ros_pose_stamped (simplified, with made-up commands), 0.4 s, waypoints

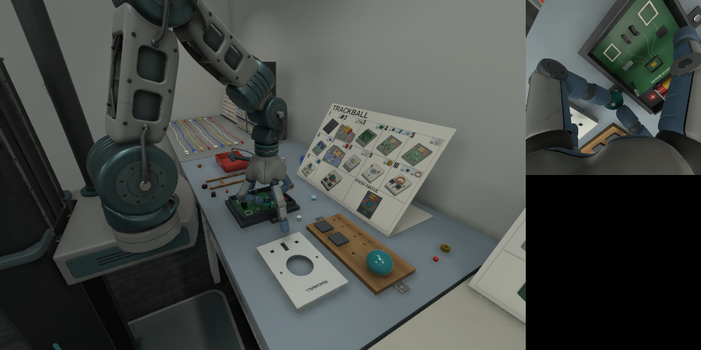R 355 -71 854, -1 4 -100, 100 0 -1, 18, tips 0 -18 127, 107 0 151, 0 19 128, -107 0 150. Base. Camera 118 -572 1224, 37 81 -45, 90 -43 -2
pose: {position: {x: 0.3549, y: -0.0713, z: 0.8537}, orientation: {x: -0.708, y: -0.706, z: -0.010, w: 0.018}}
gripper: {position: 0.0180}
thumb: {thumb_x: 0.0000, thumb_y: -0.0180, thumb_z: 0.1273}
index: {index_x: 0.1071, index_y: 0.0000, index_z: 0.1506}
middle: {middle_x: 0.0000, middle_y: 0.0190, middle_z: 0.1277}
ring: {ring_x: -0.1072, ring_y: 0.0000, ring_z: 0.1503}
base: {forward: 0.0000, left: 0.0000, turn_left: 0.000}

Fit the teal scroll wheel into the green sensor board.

pose: {position: {x: 0.3181, y: -0.0042, z: 0.8534}, orientation: {x: -0.701, y: -0.713, z: -0.011, w: 0.021}}
gripper: {position: 0.0030}
thumb: {thumb_x: 0.0000, thumb_y: -0.0168, thumb_z: 0.1261}
index: {index_x: 0.1078, index_y: 0.0000, index_z: 0.1510}
middle: {middle_x: 0.0000, middle_y: 0.0164, middle_z: 0.1254}
ring: {ring_x: -0.1073, ring_y: 0.0000, ring_z: 0.1502}
base: {forward: 0.0001, left: 0.0000, turn_left: 0.000}
